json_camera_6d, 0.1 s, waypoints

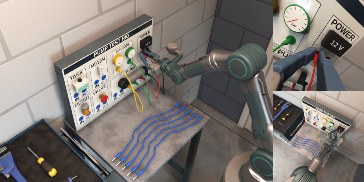R 37 -194 1494, -67 -47 58, 69 -68 25, 9. Base. Camera 2057, 0 -70 -71
{"arm": {"position": [0.037, -0.194, 1.494], "rotation": [-0.275, -0.566, -0.777, 0.693, -0.677, 0.248], "gripper": 0.009}, "base": [0.000, 0.000, 0.000]}

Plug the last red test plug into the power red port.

{"arm": {"position": [0.031, -0.197, 1.497], "rotation": [-0.275, -0.566, -0.778, 0.688, -0.680, 0.252], "gripper": 0.000}, "base": [0.000, 0.000, 0.000]}
